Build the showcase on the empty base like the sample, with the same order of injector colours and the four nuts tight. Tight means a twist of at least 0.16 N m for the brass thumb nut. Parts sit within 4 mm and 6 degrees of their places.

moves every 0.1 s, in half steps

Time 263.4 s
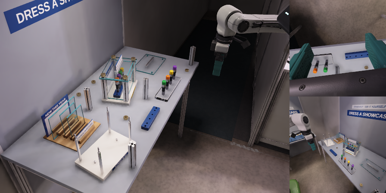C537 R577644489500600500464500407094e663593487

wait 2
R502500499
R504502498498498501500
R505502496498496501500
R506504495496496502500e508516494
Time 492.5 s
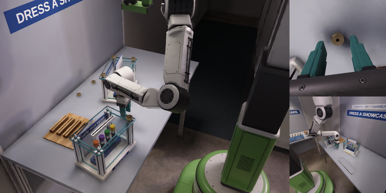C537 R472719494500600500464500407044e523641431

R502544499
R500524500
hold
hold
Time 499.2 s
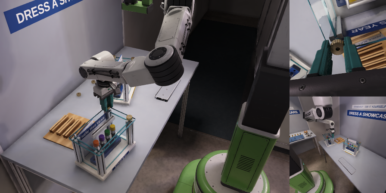C537 R455682465499600501429500430024e509592410

R500502500498622501500
R500502500498620501500
R500502500498620501500
R500502500498620501500e471460505
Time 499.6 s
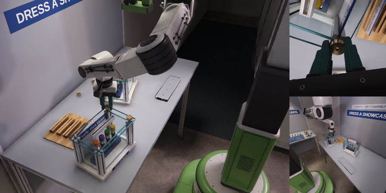C537 R455682465500600501401500511024e504584410

R500502500498620501500
R500502500498620501500
R500502500499622503500e474466510
R500502500501620502500
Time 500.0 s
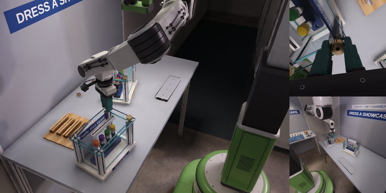C537 R455682465499600500446500584024e498576412

R500502500500618500500
R500500500498616501500e491494504
R500500500498614501500
R500500500500612500500e502508499
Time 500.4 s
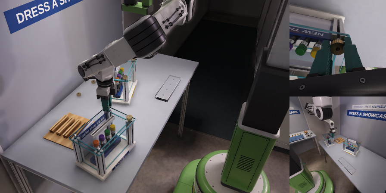C537 R455682465499600500528500596024e495572413

R500500500500578500500e511514495
R500500500498532501500
hold
R500500500500500500500
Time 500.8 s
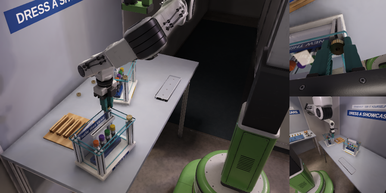C537 R455682465500600500559500581024e496574413

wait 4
R499502498
hold
hold
R500500500
hold
hold
hold
R500500500500500500510
R500500500500500500507
hold
hold
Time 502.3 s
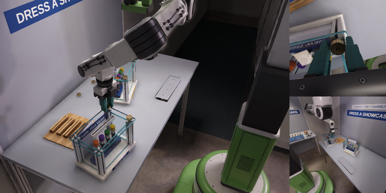C537 R455682464500600500559500581033e496574413

R500500500500488500500
R500500500500446500500
R500502500500402500500
R502502499502382499500
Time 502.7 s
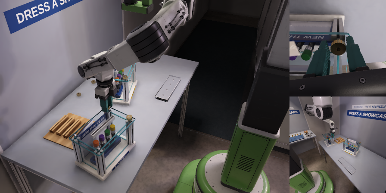C537 R455682464500600500525500597031e498577412

R500500500502378499500
R500500500500378500500
R500500500500378500500
R501498502500378500500
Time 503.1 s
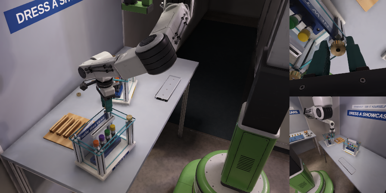C537 R455683464500600501440499580031e505586410

R500498500500378500500e523536498
R500500500500380500500
R500500500500380500500
R501500502502378499500
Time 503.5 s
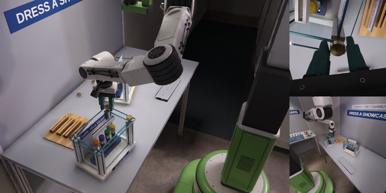C537 R455682464499600500400499504031e510594410

R500500500502378499500
R499500498500378500500
R500500500500378500500
R501500502500378500500e524550513
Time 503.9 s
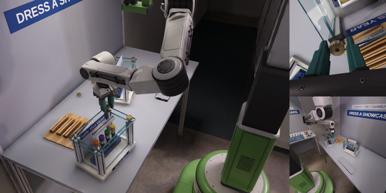C537 R455682464499600500435500424031e517606411

R501500502502378499500
R500500500502378499500
R500500500502378499500
R500500500500378500500e520554524
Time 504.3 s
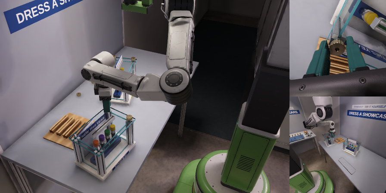C537 R455682464499600501519501402031e522618416

R500500500499380498500
R500500500502380499500
R501500502502378499500
R502500499500378500500
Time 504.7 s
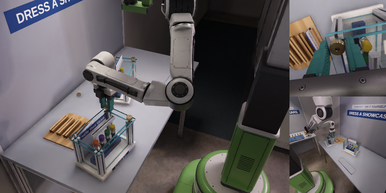C537 R455682464499600501589501454031e527631423

R500500500500378500500e514562547
R500498500500378500500
R501498502500390500500
R501500502500434500500
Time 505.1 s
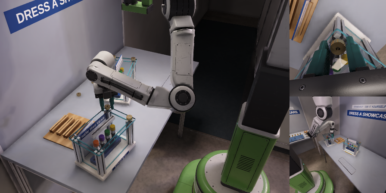C537 R455682464499600500593501538031e530644434

R500500500500476500500
hold
hold
R500500500500502500469
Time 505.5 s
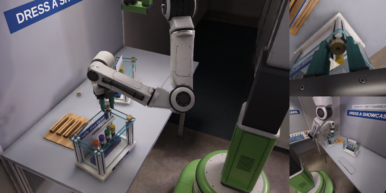C537 R455682464499600500588501548031e530646435

hold
hold
hold
hold
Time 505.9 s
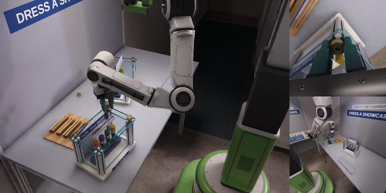C537 R455682464499600500588501547025e530646435

hold
R500500500500510500500
R500500500500552500500e494466469
R500500500498596501500
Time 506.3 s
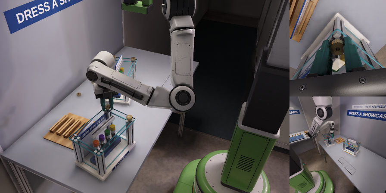C537 R455682464499600501597501523025e530643433

R500500500498614501500
R500500500498618501500
R500500500498618501500e479432452
R500500500498618501500
